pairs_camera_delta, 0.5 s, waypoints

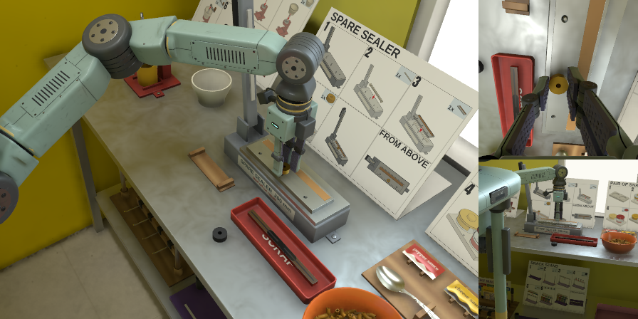R 91 8 1002, -5 73 68, 76 -42 50, 23. Camera 1574, 5 -72 -69

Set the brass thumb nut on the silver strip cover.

position x=-1 y=+4 z=+4 grip=-5
